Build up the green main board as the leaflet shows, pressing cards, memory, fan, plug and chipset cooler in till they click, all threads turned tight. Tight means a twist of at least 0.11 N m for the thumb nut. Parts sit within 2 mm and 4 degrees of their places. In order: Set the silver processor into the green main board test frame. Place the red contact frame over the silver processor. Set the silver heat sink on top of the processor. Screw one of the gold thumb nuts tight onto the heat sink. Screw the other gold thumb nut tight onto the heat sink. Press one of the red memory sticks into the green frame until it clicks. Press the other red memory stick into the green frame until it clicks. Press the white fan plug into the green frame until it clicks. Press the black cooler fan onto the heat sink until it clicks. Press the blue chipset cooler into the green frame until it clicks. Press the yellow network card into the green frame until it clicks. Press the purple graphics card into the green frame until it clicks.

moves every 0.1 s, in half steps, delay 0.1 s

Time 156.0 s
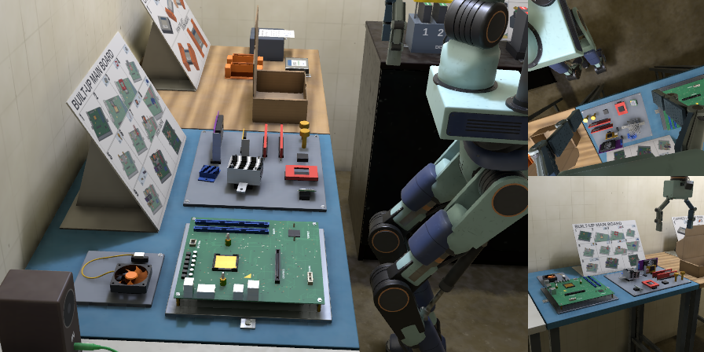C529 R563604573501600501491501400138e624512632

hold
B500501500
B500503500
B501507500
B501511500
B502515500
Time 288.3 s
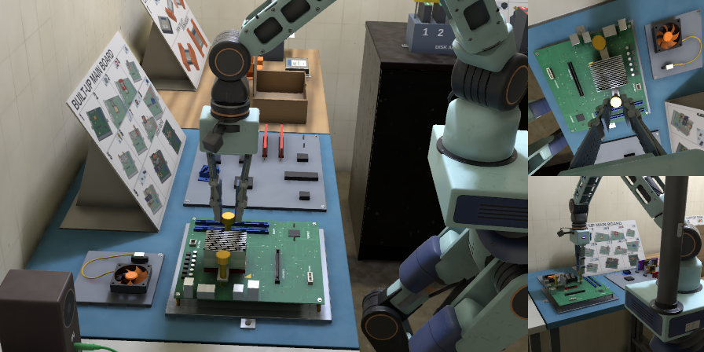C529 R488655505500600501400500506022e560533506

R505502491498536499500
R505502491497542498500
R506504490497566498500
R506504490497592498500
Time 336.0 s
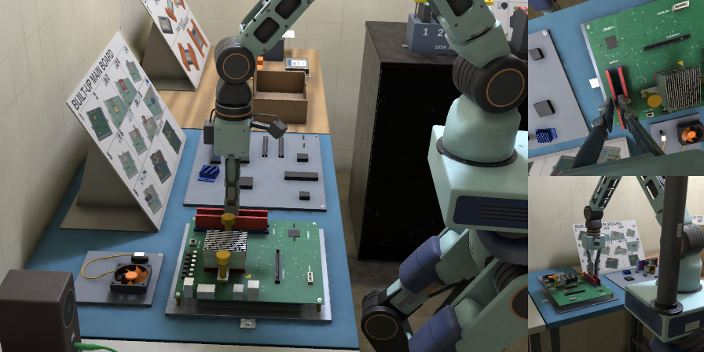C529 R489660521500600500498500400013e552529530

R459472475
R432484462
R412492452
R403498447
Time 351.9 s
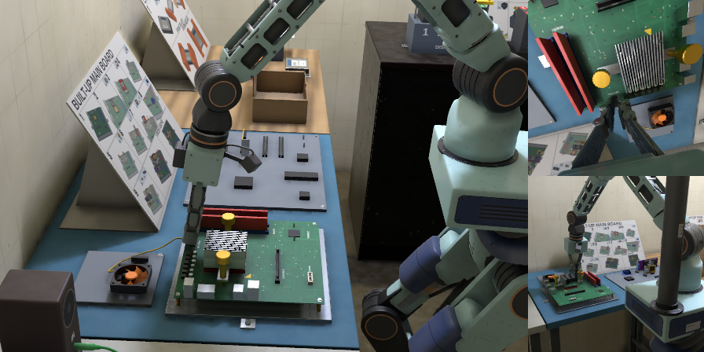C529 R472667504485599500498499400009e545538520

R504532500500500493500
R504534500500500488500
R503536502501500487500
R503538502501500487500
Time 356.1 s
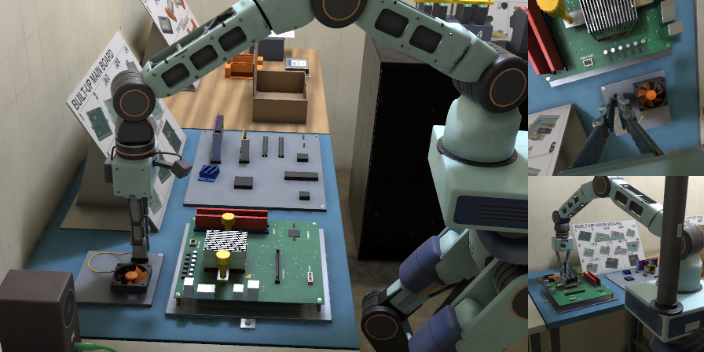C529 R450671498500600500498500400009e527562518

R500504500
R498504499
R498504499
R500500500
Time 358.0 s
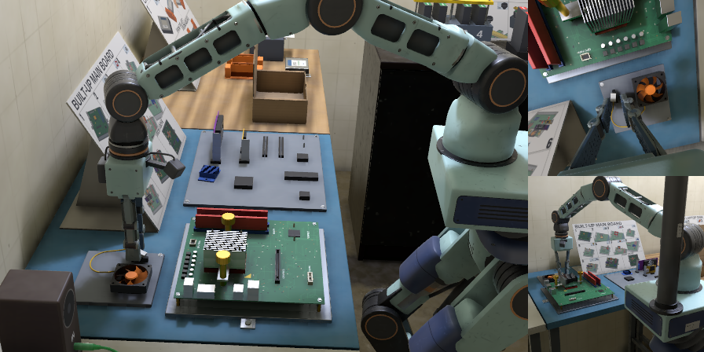C529 R447671498500600500497500400022e525566518

hold
hold
hold
hold
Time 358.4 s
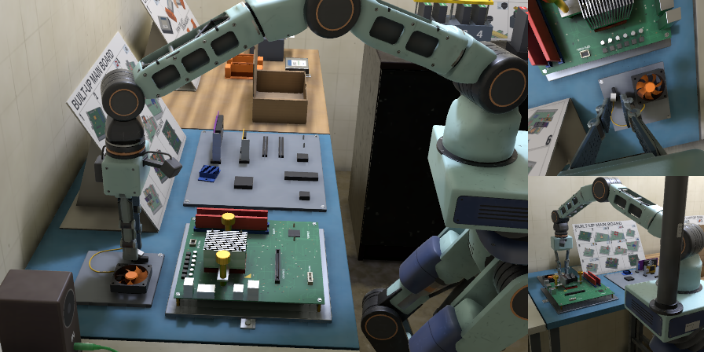C529 R446671498500600500497500400022e525566518

hold
hold
R498500499500500500506
R497500501
hold
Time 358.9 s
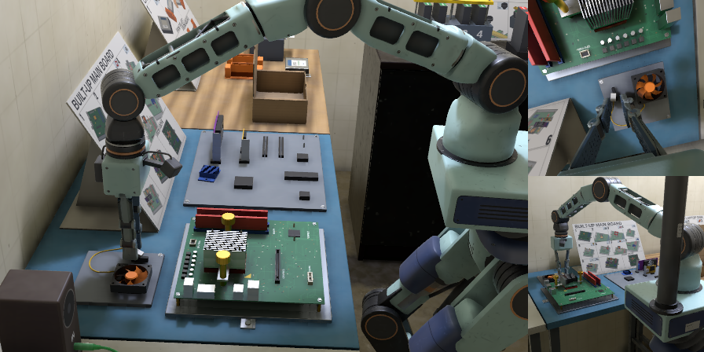C529 R446671498500600500497500400025e525566518

hold
hold
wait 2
R497506498
R494512499500500500482
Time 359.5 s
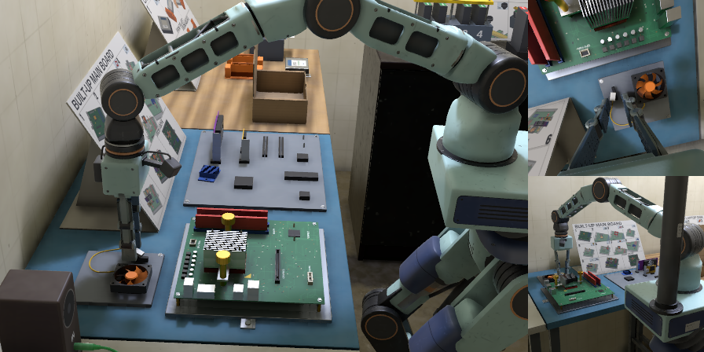C529 R446671498500600500497500400028e524567518

hold
R500504500
hold
hold
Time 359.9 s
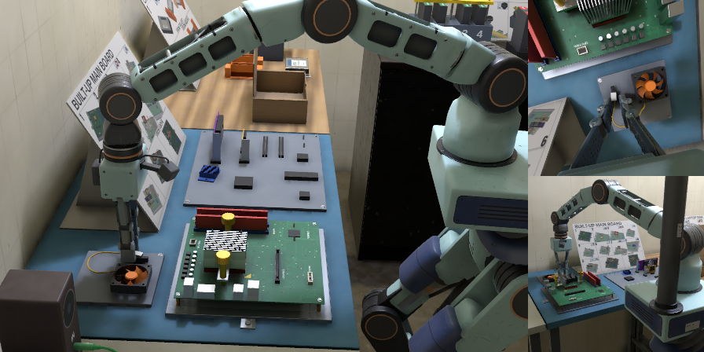C529 R445673498500600500497500400012e524568518

R500500500500498500497
hold
hold
hold
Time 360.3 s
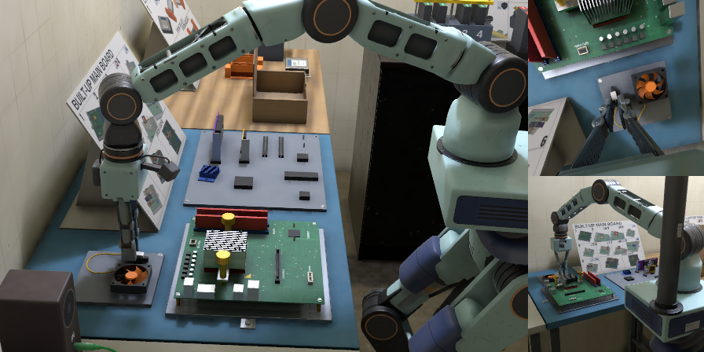C529 R445673498500600500498500400010e524568518

hold
R502488501
R510478503
R534480513
R558490523
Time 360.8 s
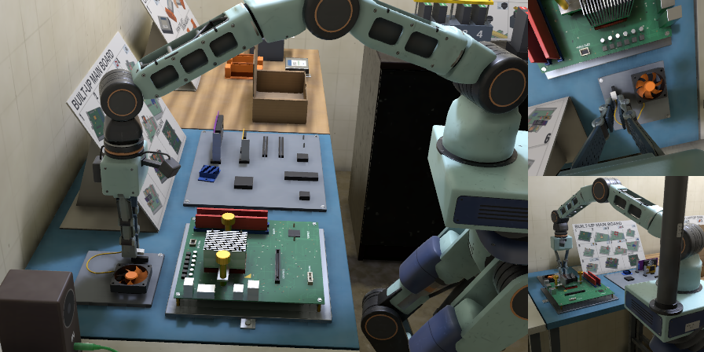C529 R446670498500600500498500400010e525566519

R568500526
R563510523
R542518516
R518520508
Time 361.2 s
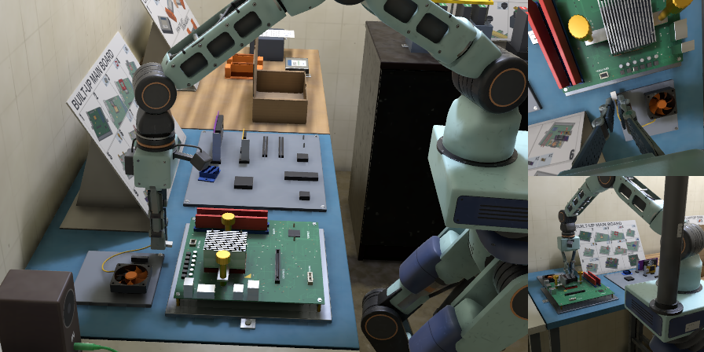C529 R460670504500600500498500400010e532551521

R505514503
hold
hold
hold
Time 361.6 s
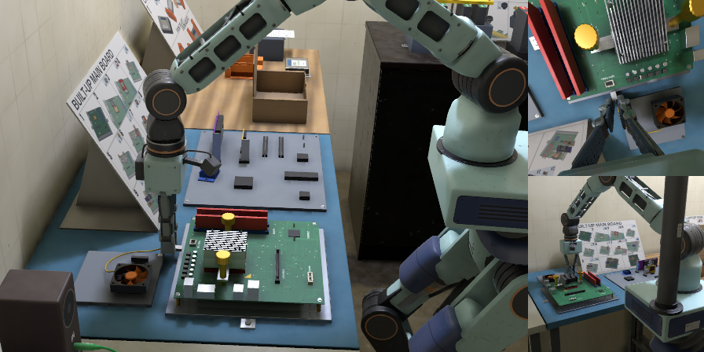C529 R462673504500600500498500400010e532552521

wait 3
R507500500
R514500499
R512498500
R504494500
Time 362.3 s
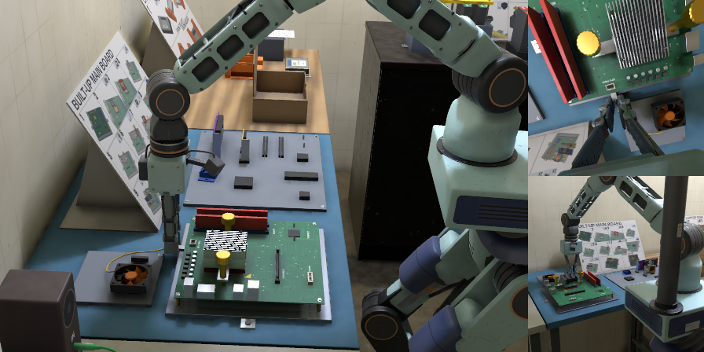C529 R463673504500600500498500400010e533551521

R503490499501500498500
R503488499
R503488499
R504484500
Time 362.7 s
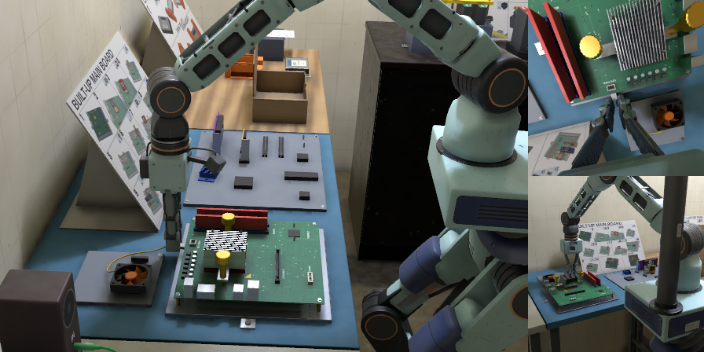C529 R464671504500600500498500400010e534550521

R509486501
R512488500499500497500
R514490499
R517494499
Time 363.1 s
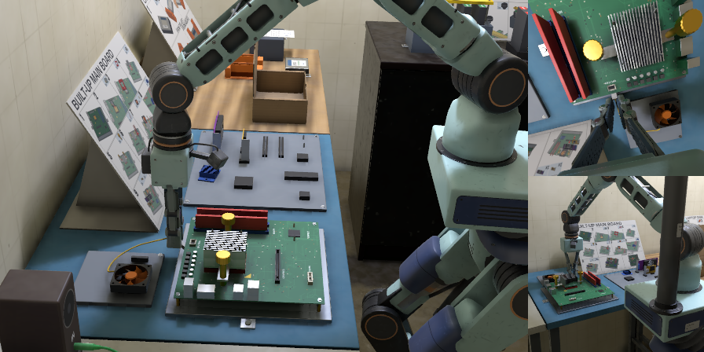C529 R465669505500600500498500400010e535548522

R519498500
R519500500
hold
R513504498
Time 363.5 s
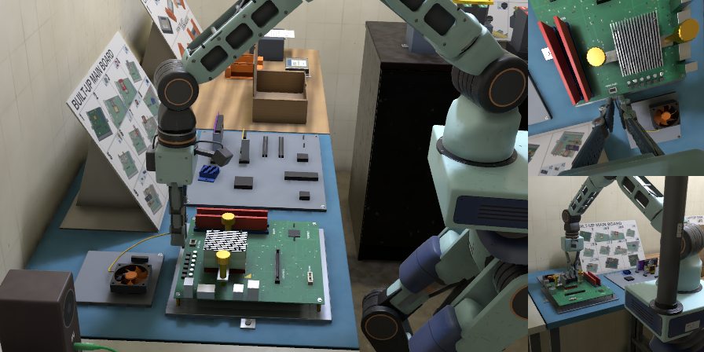C529 R466668505500600500498500400010e536546522

hold
hold
R501498498
R494490499
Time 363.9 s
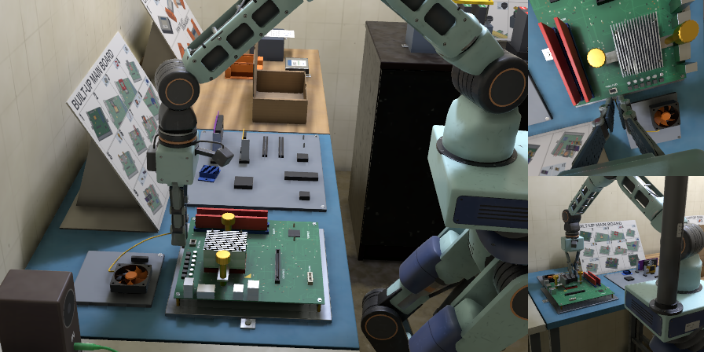C529 R466668504500600500498500400010e536546522

R493478500
R496476502
R500484500
hold
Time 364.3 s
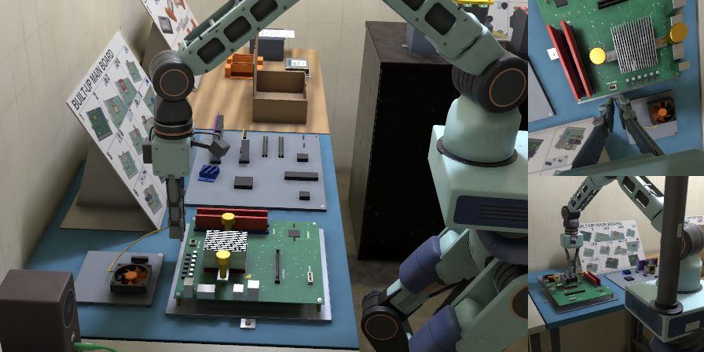C529 R466664504501600500498500400010e537546522

hold
hold
hold
R512500500
R523500500
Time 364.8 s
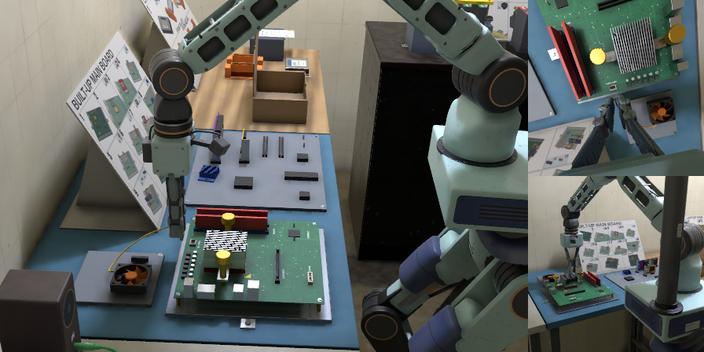C529 R466664504501600500498500400010e537546522

R526500499
R519504500
R510504499
hold
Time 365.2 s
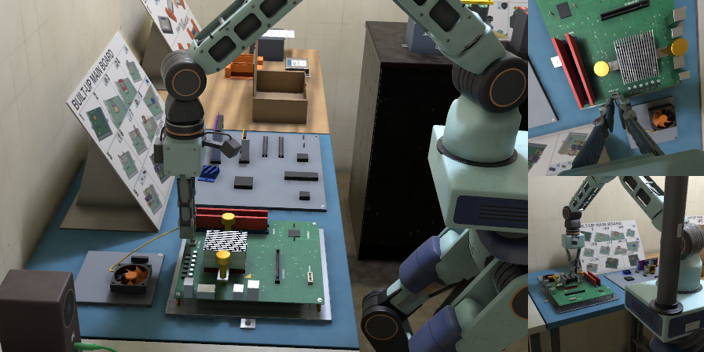C529 R470664504501600500498500400010e539543522

hold
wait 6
R500502500
R500504500
R500506500
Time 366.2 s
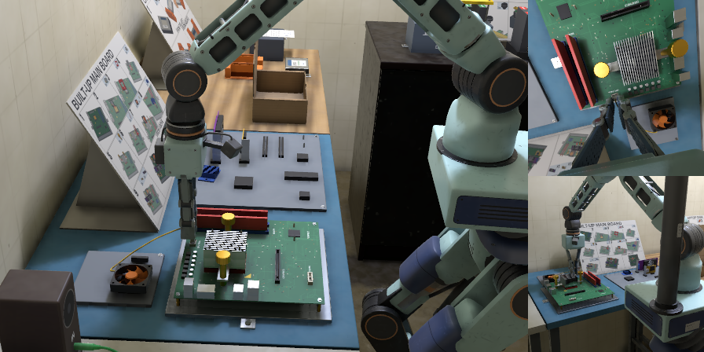C529 R471665504501600500498500400010e539543522

R500506500
R500506500
R500506500
R500506500
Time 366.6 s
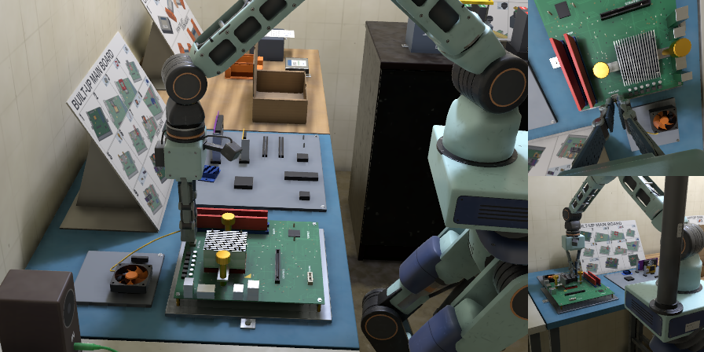C529 R471666504501600500498500400010e539543522

R500500500
hold
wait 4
R500500500500500500495
hold
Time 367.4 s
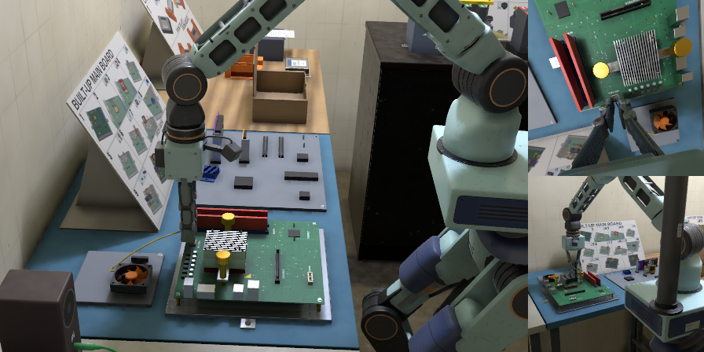C529 R471666504501600500498500400010e539543522

hold
hold
hold
R500504500
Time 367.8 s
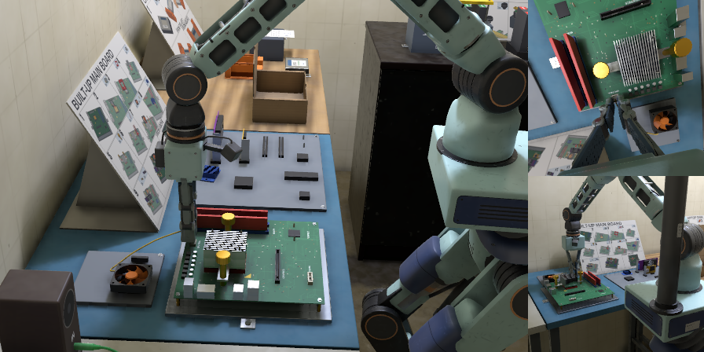C529 R471666504501600500498500400010e539543522

R500508500
R500512500
R500514500
R502518501
R503520499
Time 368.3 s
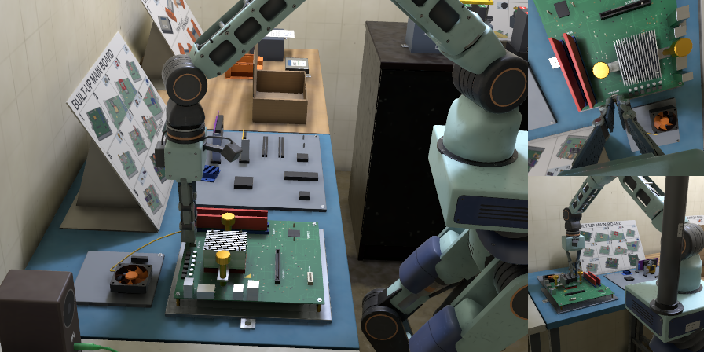C529 R471666504501600500498500400010e539544522

R503524499
R503528499
hold
hold
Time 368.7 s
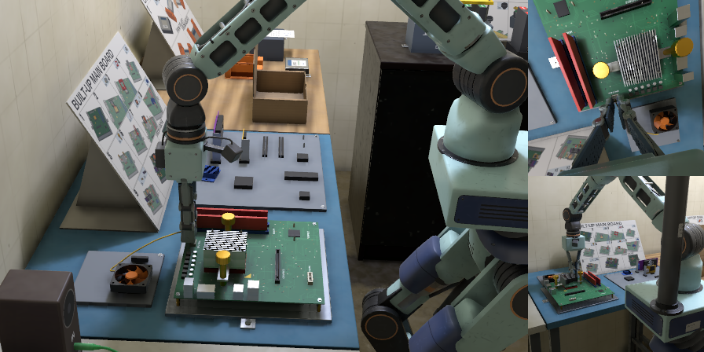C529 R471666504501600500498500400009e538544522

R503514499
R503504499501500498510
R503502499500500500509
hold
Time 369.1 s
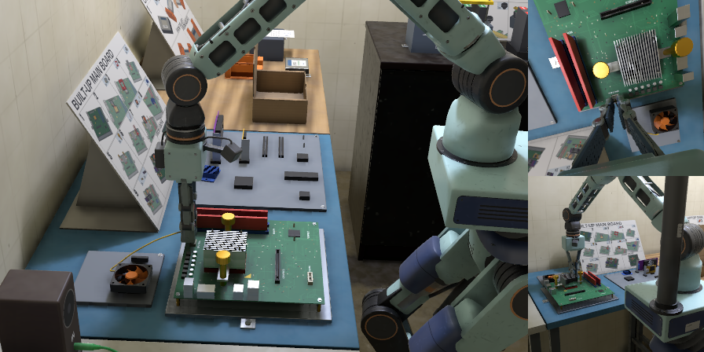C529 R471666504502600500498500400012e539544522

R500498500
hold
hold
R498484499
R494470494500496500540
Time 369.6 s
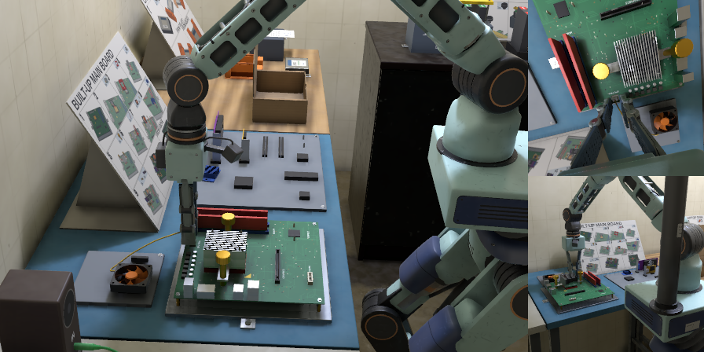C529 R471666504501600500498500400019e539543522

R485470482500476500540
R476478470500454500540
R470488468500442500540
R470490468500436500539
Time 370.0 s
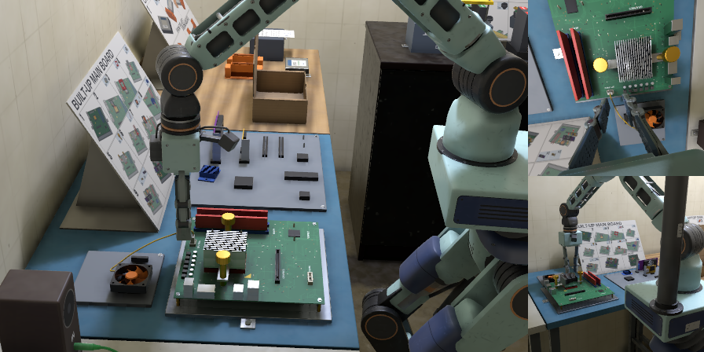C529 R467660499501600500521500402044e538545522

R473494470500436500500
R473496468501436503500
R472498469501436503500
R472498469500436500500
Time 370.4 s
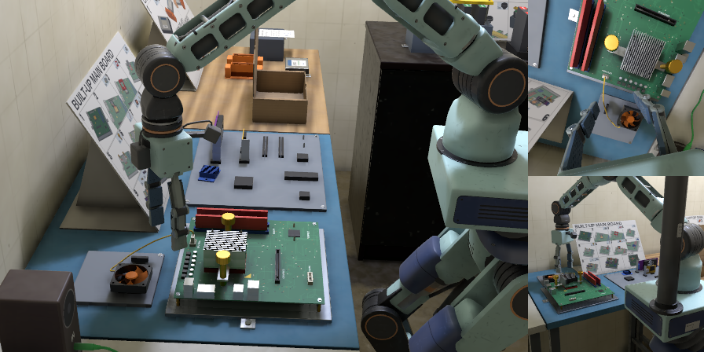C529 R462659494501600501559500419076e534549522

R473500470500436500500
R473502468499436502500
R473502468499436502500
R472504469500438500500
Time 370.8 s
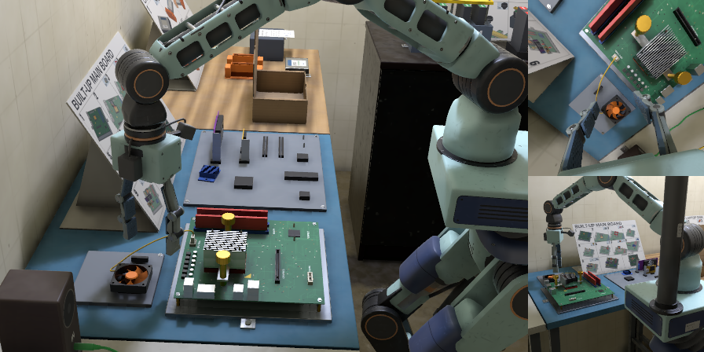C529 R455659486501600501592500462076e528558521

R472510469500448500500
R474518469499462502500
R484522479499480502500
R493522491
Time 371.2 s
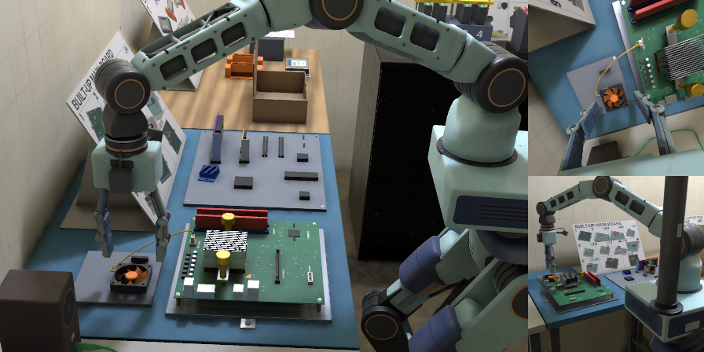C529 R449662479501600500600499496076e524568518

R498516499
R500506500500500500500
hold
hold
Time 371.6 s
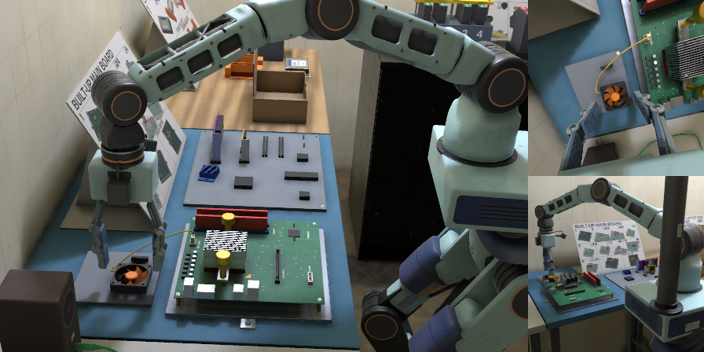C529 R449664479501600500600499497076e524569517

hold
R498518499499502502500
R498534499497504501500
R500538500
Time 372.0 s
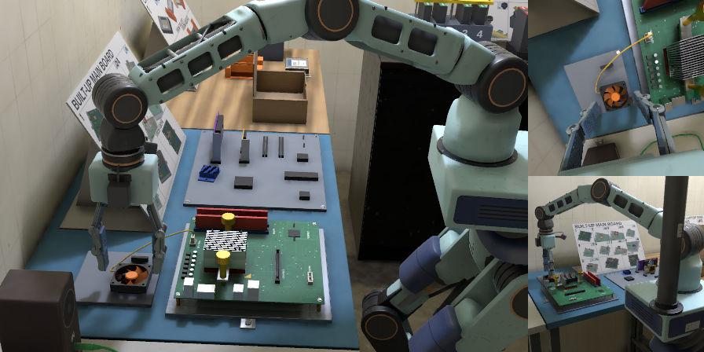C529 R449668479500600500600500496076e523570517

R498528499
R500516500
hold
hold
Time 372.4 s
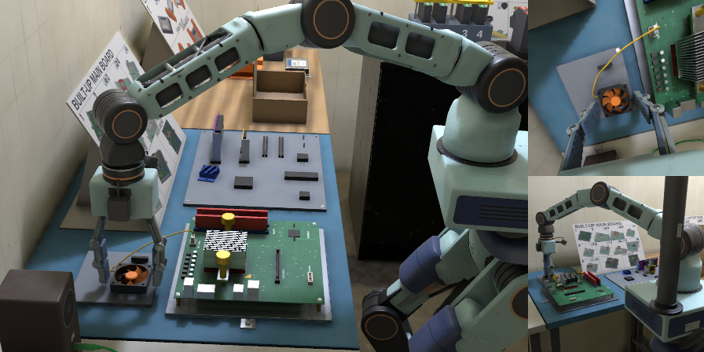C529 R449672479500600499600499495076e523572517

R500498500500500500475
hold
hold
hold
hold
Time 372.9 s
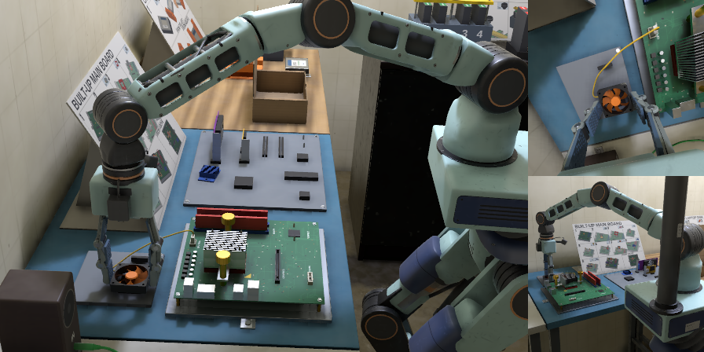C529 R449672479501600499600499495059e523572517

hold
hold
R500500500500500500490
hold
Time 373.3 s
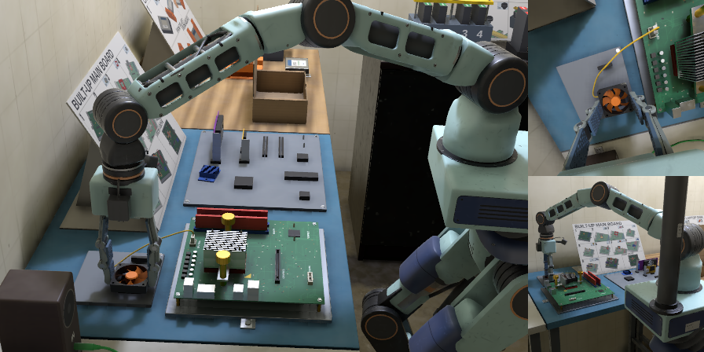C529 R449672479500600499600499495058e523572517

hold
hold
hold
R500488500
R504472500
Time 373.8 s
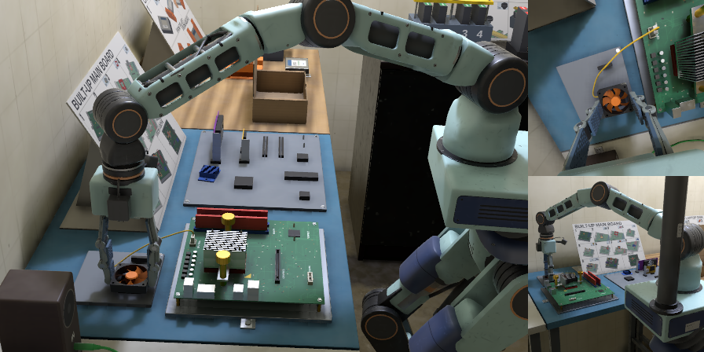C529 R449672479500600499600499495058e523572517

R522452506
R544440512
R564436517
R580440522501498498500
